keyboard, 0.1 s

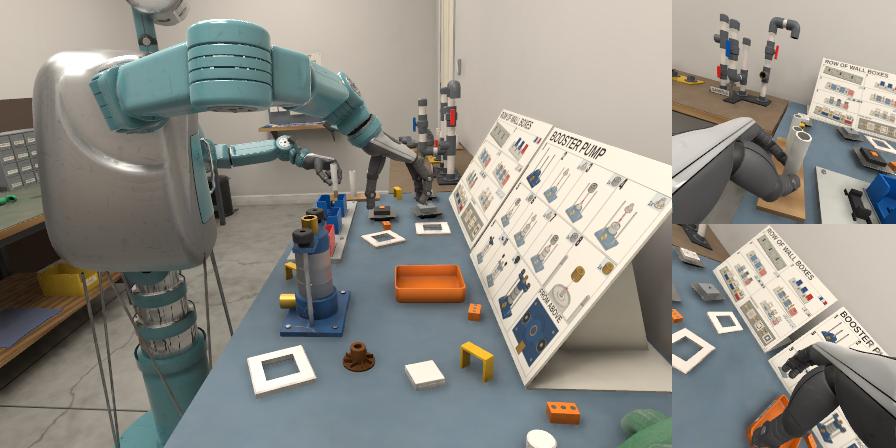R 100 229 816, 0 100 0, 98 0 22, 85, tips 15 -3 124, 21 97 125, 4 96 125. L -28 319 1407, 32 59 -74, -92 0 -39, 6, tips 15 -31 124, 15 -61 125, 6 -44 70. Base. Camera 382, -2 31 95, 100 7 0

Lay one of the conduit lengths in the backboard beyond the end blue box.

L> a1 r6 i3 e1 j1 x6 middle 0 0 -1
